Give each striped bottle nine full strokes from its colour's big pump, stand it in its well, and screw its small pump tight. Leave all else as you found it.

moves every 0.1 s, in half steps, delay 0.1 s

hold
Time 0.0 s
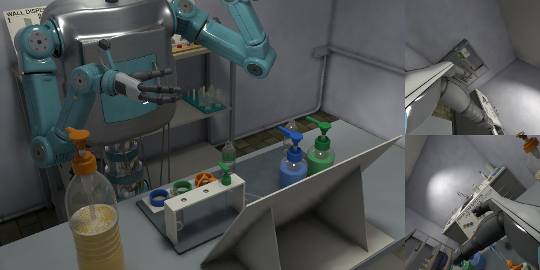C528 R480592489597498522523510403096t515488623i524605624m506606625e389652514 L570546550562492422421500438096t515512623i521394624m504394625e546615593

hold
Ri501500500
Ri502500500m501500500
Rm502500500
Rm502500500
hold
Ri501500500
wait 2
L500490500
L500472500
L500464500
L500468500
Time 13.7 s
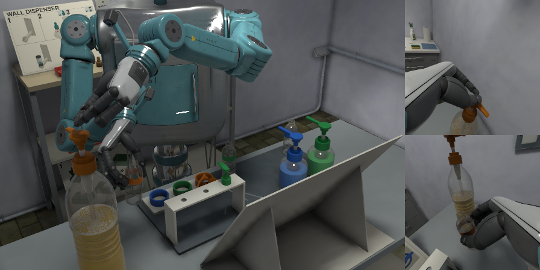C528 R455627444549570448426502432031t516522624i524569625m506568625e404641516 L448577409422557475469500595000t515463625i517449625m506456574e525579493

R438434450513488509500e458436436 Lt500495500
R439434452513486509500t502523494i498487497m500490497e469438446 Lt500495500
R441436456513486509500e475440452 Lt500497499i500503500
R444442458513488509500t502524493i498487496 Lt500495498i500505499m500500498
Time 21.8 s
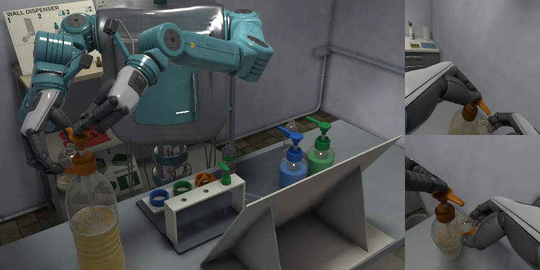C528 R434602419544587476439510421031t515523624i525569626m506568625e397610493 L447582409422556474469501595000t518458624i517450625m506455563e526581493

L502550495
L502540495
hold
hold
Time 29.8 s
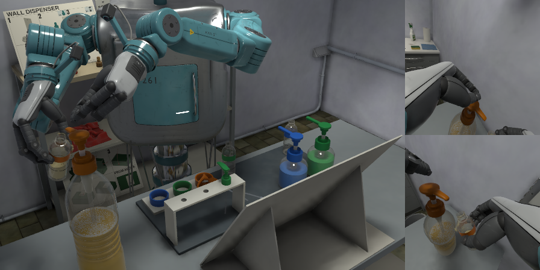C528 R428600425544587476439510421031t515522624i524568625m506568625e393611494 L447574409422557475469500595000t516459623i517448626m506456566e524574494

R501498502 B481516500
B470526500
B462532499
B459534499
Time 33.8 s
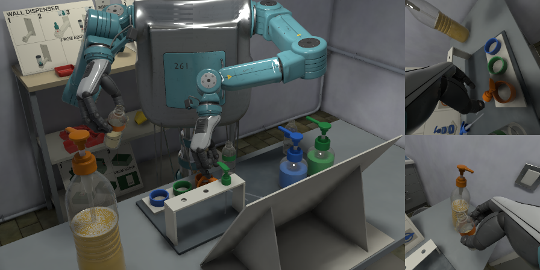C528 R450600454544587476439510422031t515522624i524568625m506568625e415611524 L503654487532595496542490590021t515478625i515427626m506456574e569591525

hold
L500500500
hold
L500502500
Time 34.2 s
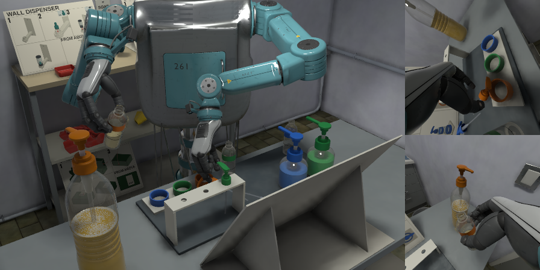C528 R450600454544587476439510422031t515522624i524568625m506568625e415611524 L503655487532595495542490590021t515478625i515427626m506456574e569591525

L499508503499500498500
L498516505498502496500
L500522504
L501524502
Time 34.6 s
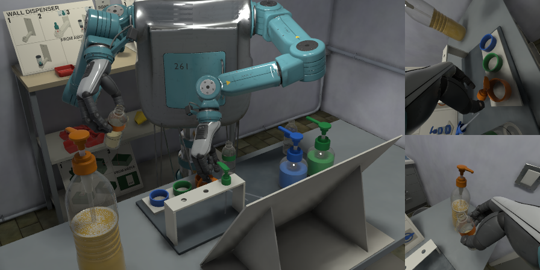C528 R450600454544587476439510422031t515522624i524568625m506568625e415611524 L503658488533594495543490590021t515478625i515427626m506456574e568593525

L500520500
L499514498t500496500i500502500
L500510500t500494500i500505500
hold
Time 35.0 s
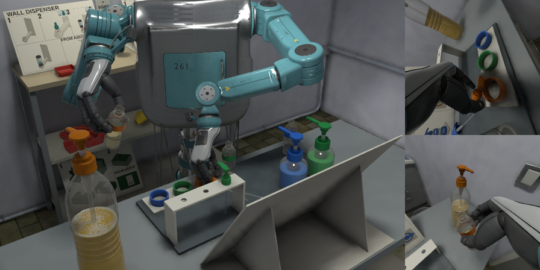C528 R450600454544587476439510422031t515522624i524568625m506568625e415611524 L503662488533594495543490590019t515476625i515428626m506456574e568595526

L500502500t500495500i500505500
Lt500495500i500505500
Lt500495500i500505500
Rt503524493 Lt500495500i501505500
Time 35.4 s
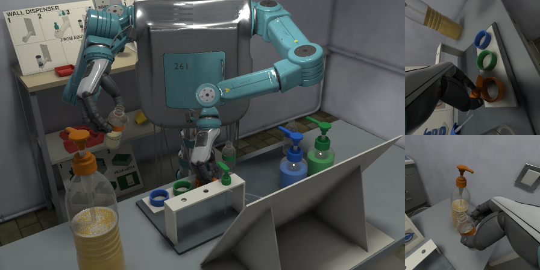C528 R450600454544587476439510422031t515522624i524568625m506568625e415611524 L503662488533594495543490590010t515470625i515434626m506456574e568595526

Lt500497499i501503499
Lt500493498i501507498m500500498
R501502502500498500500 L500496500t500489496i501511496m500500497
R515514513500488496500 L500474500t501489497
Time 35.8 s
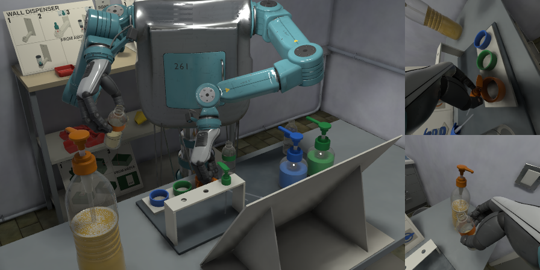C528 R450600454544587476439510422031t515522624i524568625m506568625e415612524 L503662488533594495543490590008t515469625i516435626m506456573e568595526

R527526524498478492500 L500448500501500502500t501489497i501512497m500500497
R536536533498472487500 L501432502501496511500m500500497
R540540536498470487500 L502430504502492519500i502512497m500500497e531468505
R542542535498468487500 L500438504504488527500e540474509
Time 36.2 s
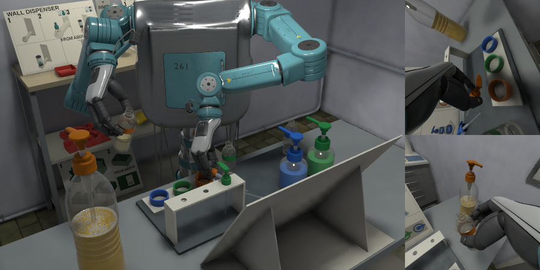C528 R456606460553583483453512412031t515522624i524568625m506568625e414621529 L503651488528596495541492591008t515469625i515436626m507456570e572589526

R543542534498466487500t502525493i498485496 L500446504505486533500m500500497
R542542535500466487500 L501452506503486534500
R542542535500468487500 L501454506503486534500
R544542536498468487500 L501456506503486534500m500500497
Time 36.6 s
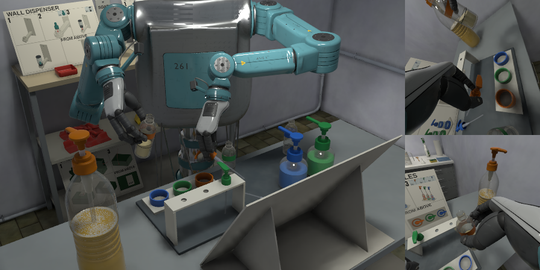C528 R466615468563578497478515404031t515522624i524568626m506568625e414630536 L502639489505600500533499594008t515469625i515436626m507456567e581588529

R544542536498468487500 L501456506504486536500
R543542534497468486500 L501456506506486535500
R542542535497466486500 L501456506505486533500m500499498
R542542535498466487500 L499456507503488534500
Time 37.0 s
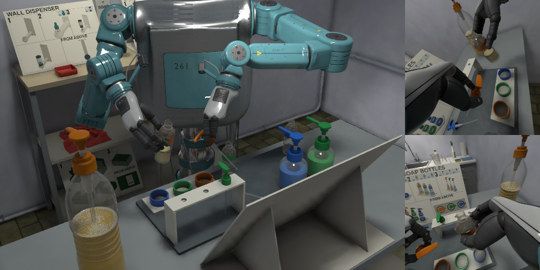C528 R476624477569571512503514401031t515522624i524568626m506568625e416638543 L501630491479598502523503597008t515469625i515436626m507456564e589590533

R543540534498468487500 L499456507503486534500e532502520
R545542534500468487500 L501458506503486534500
R543542534500468487500 L501456506503486534500
R543542534498468487500 L499456507503486534500
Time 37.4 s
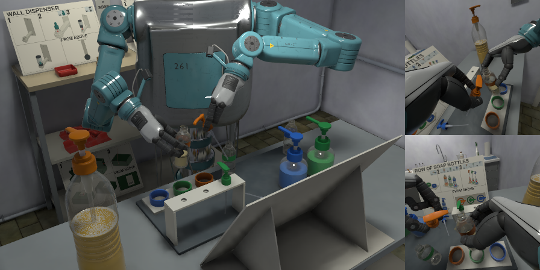C528 R485633485571565529528511405031t515522624i524568626m506568625e418642548 L500620492455589501512505599008t515469625i515436626m507455563e596591538

R543540534498470487500e504510513 L499458507503486534500
R539538530499474489500e493504508 L499458507503488534500
R529536524498482492500e497504508 L499458507504488536500
R521532516498490496500 L497458508506486535500
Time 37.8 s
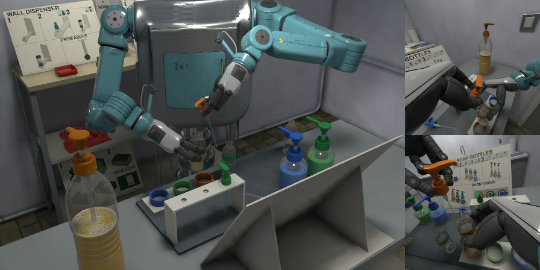C528 R494641492568559542548507413031t515522624i524568626m506568625e418644551 L499610494434575497501504600008t515469625i515436626m507455563e600594542

R514528511 L500462509504486531500
R506516504 L498480505503490525500
R503506501 L497498504502494517500
hold
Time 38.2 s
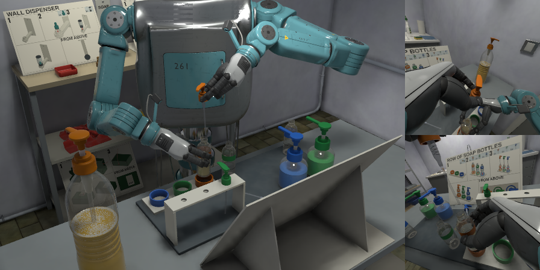C528 R497646494568559544551506414031t515522624i524568626m506568625e419645552 L499603495420559493491500600008t515469625i515436626m507455563e602597544

L501502502
L501502502500500500500
hold
R499500498
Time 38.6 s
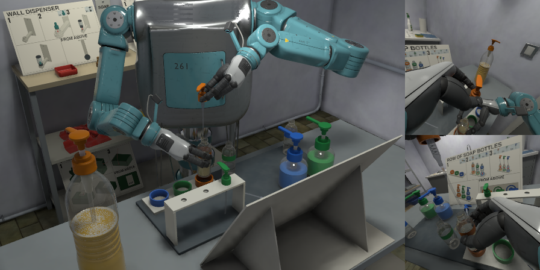C528 R497646494568559544551506414031t515522624i524568626m506568625e419645552 L499603495419558492490500600008t515469625i515436626m507455563e602598545

R496504495501500497500 L499504498
R495508494499500494500 L499508498
R497512495500500496500 L499512498
R499516498 L500512500
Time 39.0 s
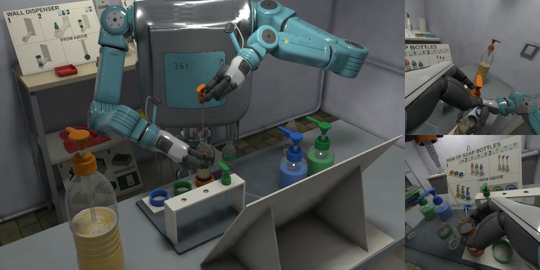C528 R496647493569557544551505414031t515522624i524568626m506568625e419646553 L498604495419558492491500600008t515469625i515436626m507455563e602599545

R500520500 L500514500
R500520500 L500518500503500501500
R500518500 L499522498
R500514500 L499522498t502489497
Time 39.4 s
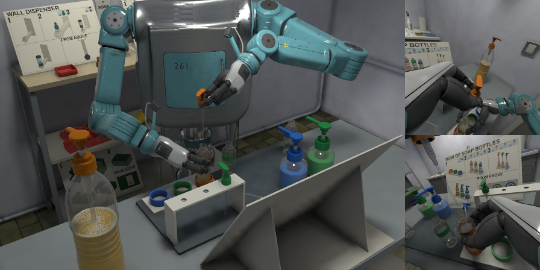C528 R496651493569557544551505414031t515522624i524568626m506568625e420646554 L498608495419558493491499600008t515469625i515436626m507455563e602601546

R500510500 L499516498
R500506500 L499512498
hold
hold
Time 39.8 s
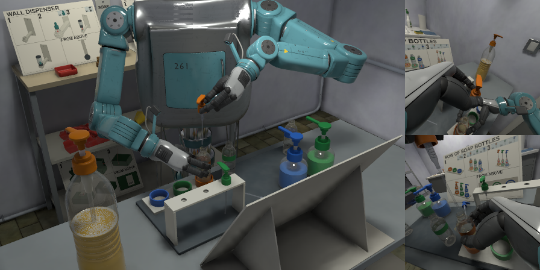C528 R496653493569557544551505414031t515522624i524568626m506568625e420647555 L498611494419558493491499600008t516469625i515436626m507455563e602603546

hold
L502506504
L504512507497500499500e505500506
L503518505
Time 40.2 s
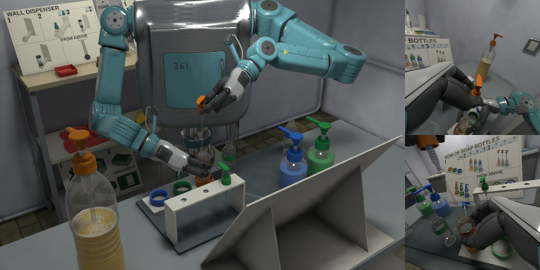C528 R496653493569557544551505414031t515522624i524568626m506568625e420647555 L498612495419558493490499600008t516469625i515436626m507455563e602603547

L500520500
L499526498
L499532498
L500546500
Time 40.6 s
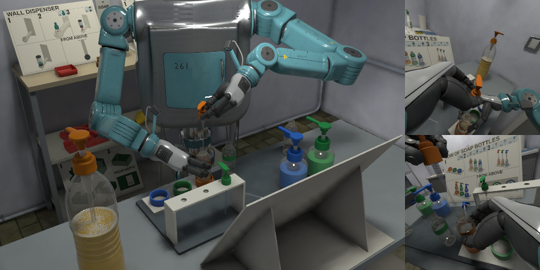C528 R496653493569557544551505414031t515522624i524568626m506568625e420647555 L499617495419558492491500600008t516469625i515436626m507455563e602606548

L500558500
L499564498
L499562498
Rt501525492m500491497 L499550498e497520512
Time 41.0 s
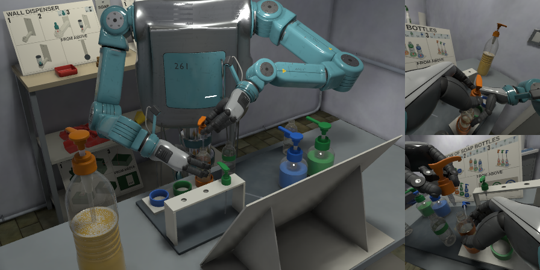C528 R496653493569557544551505414031t515522624i524568626m506568625e420647555 L498629495419558492491500600008t516469625i515436626m507455563e602613552

L500536500e499512507
L500522500
L500514500
hold
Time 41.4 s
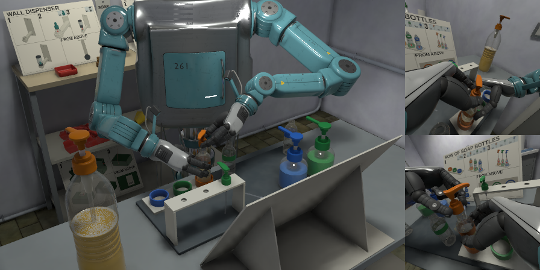C528 R496653493569557544551505414031t515522624i524568626m506568625e420647554 L498637495419558492491500600008t516469625i515436626m507455563e601616553

hold
hold
L502502499501500502500
L501504497499500503500
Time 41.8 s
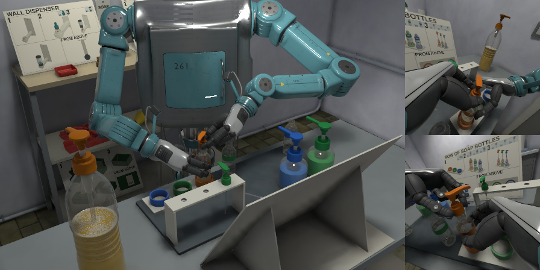C528 R496653493569557544551505414031t515522624i524568626m506568625e420647554 L498637495419558492491500600008t516469625i515436626m507455563e602616553

L501506497499500503500
L500506500
L502506499
L502506499
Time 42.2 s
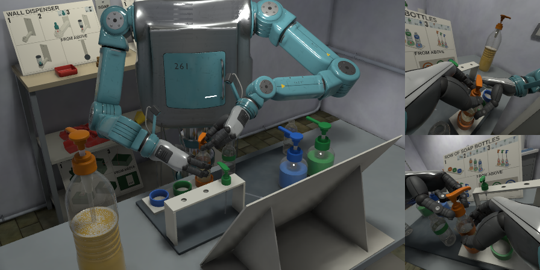C528 R496653493569557544551505414031t515522624i524568626m506568625e420647554 L498638495418556492491500600008t516469625i515436626m507455563e602617554

L500506500
L500506500
L500506500
L500506500
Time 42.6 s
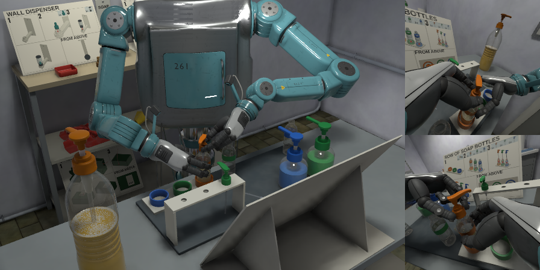C528 R496653493569557544551505414031t515522624i524568626m506568625e420647554 L499639495418556492491500600008t516469625i515436626m507455563e601617555

L500506500t500488496
L500504500
L500504500
hold
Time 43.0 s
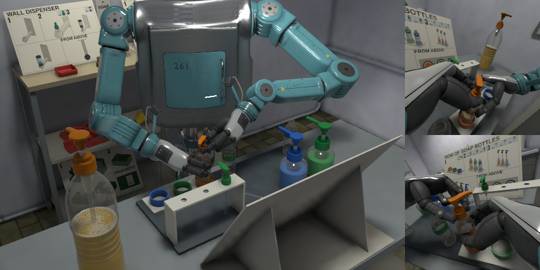C528 R496653493569557544551505414031t515523624i524568626m506568625e420647554 L498640495418556492491500600008t516469624i515436626m507455563e601618555

hold
L500500500
R500500500
hold
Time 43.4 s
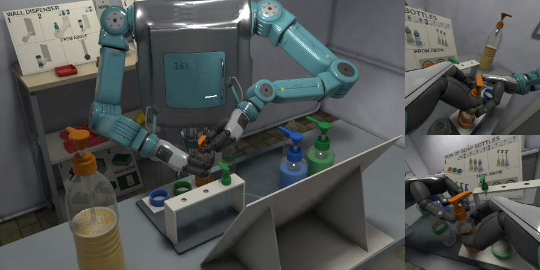C528 R496653493569557544551505414031t515523624i524568626m506568625e420647554 L498640495418556492491500600008t516469624i515436626m507455563e601618555

hold
hold
hold
L502500499t500494499i501506499
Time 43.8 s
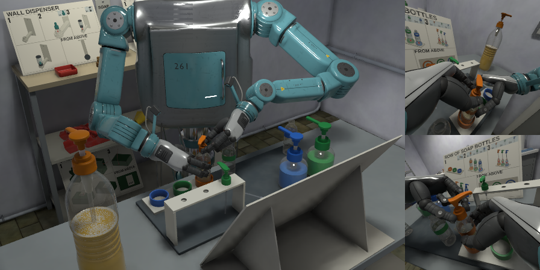C528 R496653493569557544551505414031t515523624i524568626m506568625e420647554 L498640495418556492491500600008t516469624i515436626m507455563e601618555

L504498498t501500500i500501500
L511494499t500501500i500499500
L521486501t500499500i500501500
L528470502t500499500i500500499
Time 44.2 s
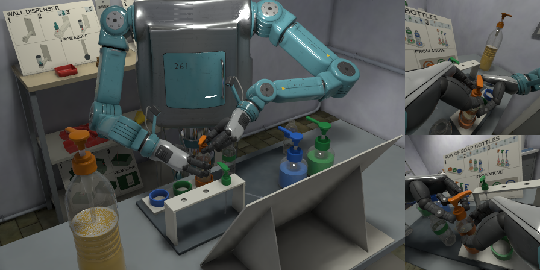C528 R496653493569557544551505414031t515523624i524569626m506569625e420647554 L500639495418557492491500600011t517471625i515435626m507455563e603616556

L530456503t500501500i500499500
L523446502t499508500i500493500m500501505
L513440500t499513500i500488500m500501504
L507444501m500501508
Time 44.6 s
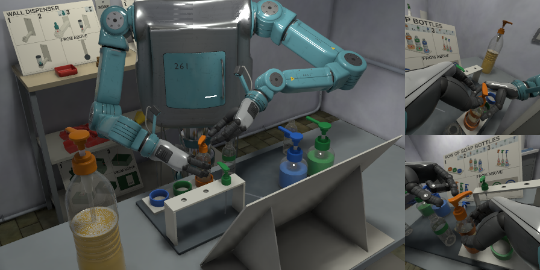C528 R496653493569557544551505414031t515523624i524569626m506569625e420647554 L506629495418556492490500600015t516474625i515432626m507456565e608609556

L505452502m499501507
L504462500m499500506
L503472501m500500504e505478496
L500484500m500500502
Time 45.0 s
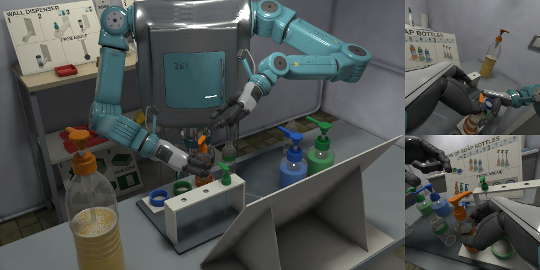C528 R496653493569557544551505414031t515523624i524569626m506569625e420646555 L507620495418557492490500600027t515483625i515424625m506456573e609604555

Rt503525493i498485495m500490497 L500494500
hold
hold
Lt500501500i500499501m500500501
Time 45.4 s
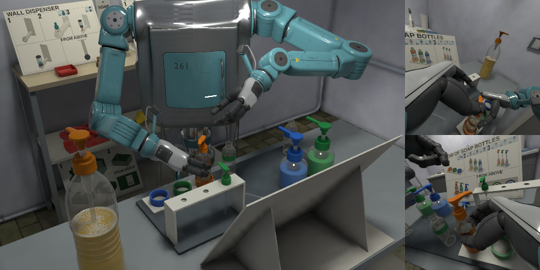C528 R496653493569557544551505414031t515523624i524568625m507569625e420646555 L507618495418557492491500600028t515483625i516423625m506457574e609603555

Lt500507501i501491502m500499512
Lt499517501i504481501m499490532
Lt500524499i506478499m499462547
Lt500522498i506481497m501440538
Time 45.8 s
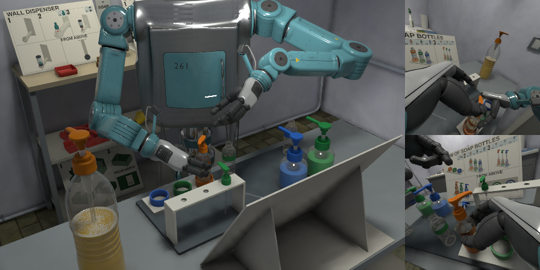C528 R496653493569557544551505414031t515522624i524568625m507568625e420646555 L507618495418556492491500600047t515494626i518410627m505454596e609603555

Lt500515497i505488497m501455520
Lt500507498m501473502
Lm500488499
hold
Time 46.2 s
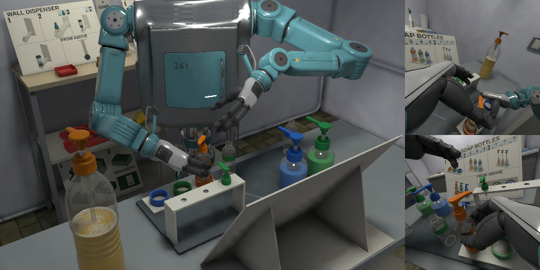C528 R496653493569557544551505414031t515522624i524568625m507568625e420646555 L507618495418556492491500600096t515512623i524394624m506400626e609603555

hold
hold
hold
hold
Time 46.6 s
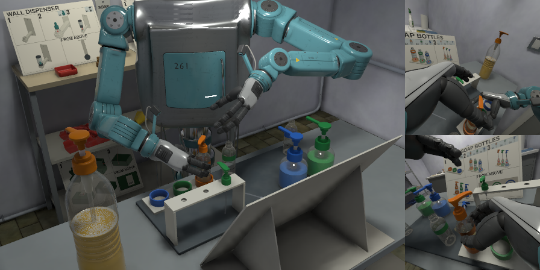C528 R496653493569557544551505414031t515522624i524568625m507568625e420646555 L507618495418556492491500600096t515512623i524394624m506394625e609603555

L496500497494512492500t500496501i500503501m500501500
L492502497489524483500t500488502i500512502m500507500
L491502495488528479500t500483501i500516501m500512500
L492500497487528478500t500485501i500514501m500512500
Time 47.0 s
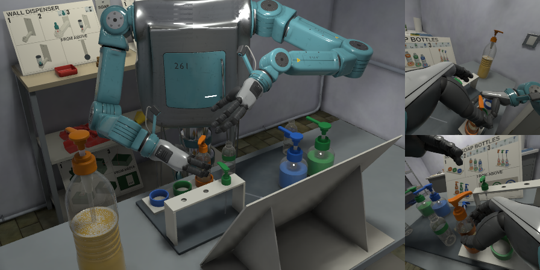C528 R496653493569557544551505414031t515522624i524568625m507568625e420646555 L506619495422563498502505600090t515505624i524401626m506398625e609599553

L490500498485528478500t500489500i500511500m500512500
L490502498486528480500t500489500i500512500m500512500
L490502498488530479500t500487500i500510500m500512500
L490502498487530478500i500510500m501512500
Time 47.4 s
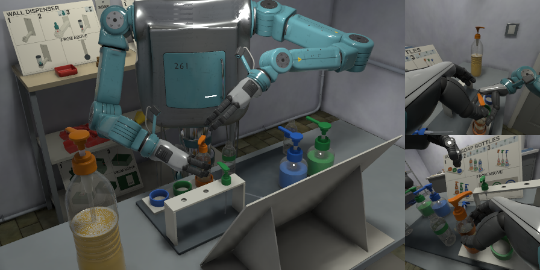C528 R496653493569557544551505414031t515522624i524568625m507568625e420646555 L504620495433574506525514596058t515489625i524418626m506414625e607593549

L490502498487528478500t500497500i500505500m501506500
L490502498488528479500t500498500i500503500m500505500
L490502498488528479500t500500499i500502500m500501500
L490502498486528480500t500495499i500504499m500503499
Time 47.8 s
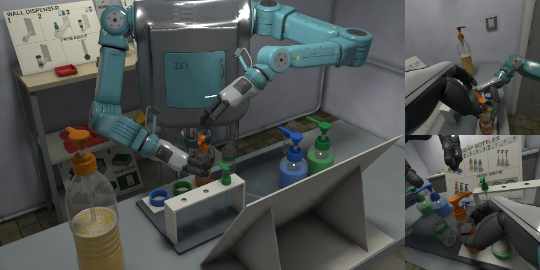C528 R496653493569557544551505414031t515522624i524568625m507568625e420646555 L503621495448585512547516587044t515483625i524425626m506423625e603589544

L488502499485530478500t500501500i500501500m500501500
L488502499487530478500t500496500i500502500m500503500e474476475
L488502499487528478500t500501500i500498500m500501500
L489502501488528479500m500501500
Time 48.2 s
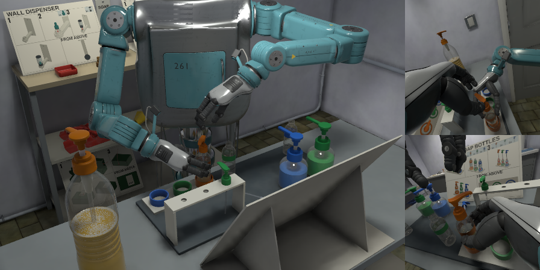C528 R496653493569557544551505414031t515522624i524568625m507568625e420647554 L501621495465593512567516572039t515480624i524427626m507425625e598585539

L489502501488528479500t500501500
L489502501488528479500
L489504501485528478500
L491504500485528478500
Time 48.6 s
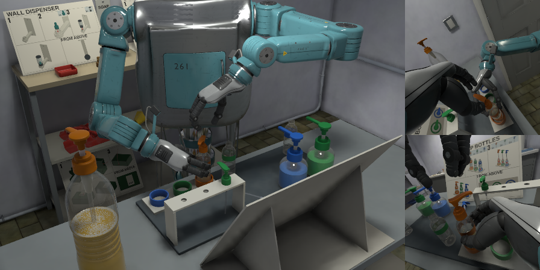C528 R496653493569557544551505414031t515522624i524568625m507568625e420647554 L499622495483598508583510555041t515481624i524425625m507425625e592582534

L489504501488528479500
L489506501489526481500
L494518501491518486500
L498528501
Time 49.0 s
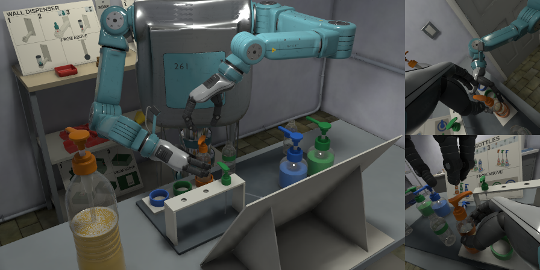C528 R496653493569557544551505414031t515522624i524568625m507568625e420647554 L498624494498600501593501537040t515481624i524425625m507425625e586580531

L500522500499502498500
hold
hold
hold
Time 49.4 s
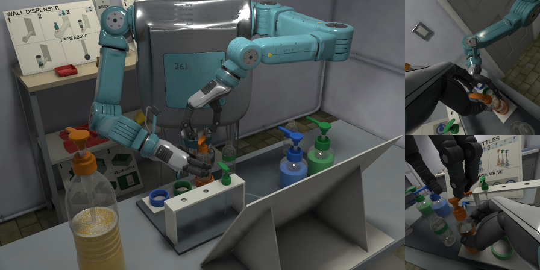C528 R496653493569557544551505414031t515522624i524568625m507568625e420647554 L498627494500600500594500535040t515481624i524425625m507425625e586582531

L498508501
L498520501
L500536500e500512500
L500544500e501516502
